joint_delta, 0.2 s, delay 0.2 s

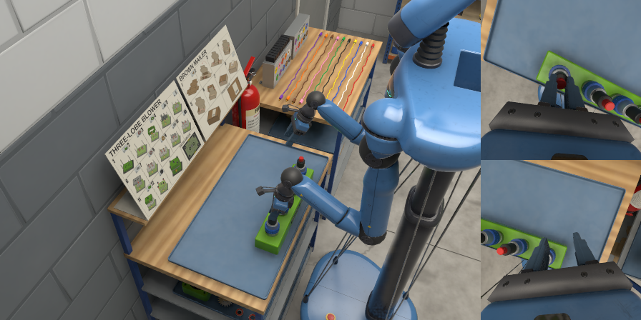R joints -2 -4 127 11 -100 159, 461 -163 228, 38 19 -90, 46 -89 0, 47. L joints -5 -13 128 -5 -101 -160, 386 205 177, 25 7 -97, 27 -96 0, 19. Torso joints 809. Base. Camera 41 1214 1557, 30 -63 -71, -91 -41 -2

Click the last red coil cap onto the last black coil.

R500503500500497501500 L500502493502496500481 T499 B500500500
